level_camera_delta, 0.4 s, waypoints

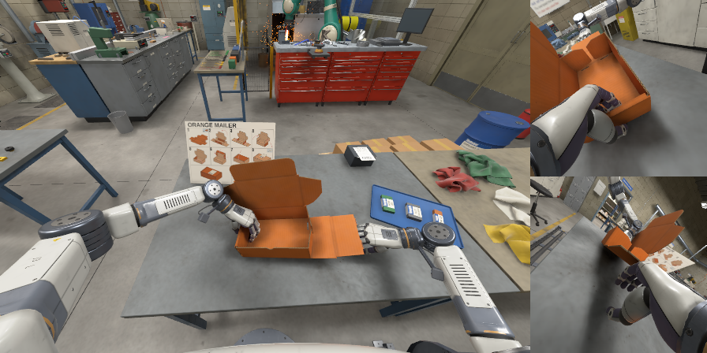R 317 613 262, -43 90 10, -88 -44 20, 47, tips 15 16 124, 21 78 125, 4 78 126, -13 79 122, -28 80 109. L -71 634 311, 9 96 -27, -98 13 16, 21, tips 14 -29 124, 22 -65 125, 4 -65 125, -13 -64 121, -27 -64 110. Base. Head -2 45. Camera 1460, 0 70 71, 100 0 0

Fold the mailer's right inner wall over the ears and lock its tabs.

R500500500500499499501t500500500i500500500m500500500r500500500l500500500 L506504500505498510519t501510500i499491500m500492500r501488500l500488500 B500500500 E498500
